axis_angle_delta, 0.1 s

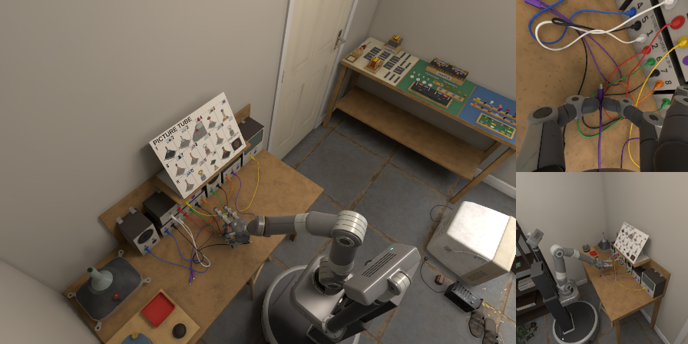R 564 149 77, 60 23 -76, 75 -47 45, 4, tips 0 -17 158, 30 124 158, 0 11 161, -30 124 157. Camera 117 593 1460, 33 -49 -81, -77 -63 7

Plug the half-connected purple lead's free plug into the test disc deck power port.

position: 0.4 -0.2 0.1; rotation: -0.24 -0.46 -0.86 2.0; gripper: 0.0; thumb: 0.0 2.2 -1.6; index: 0.0 0.3 -0.3; middle: 0.0 -3.5 -3.0; ring: 0.0 0.1 -0.1
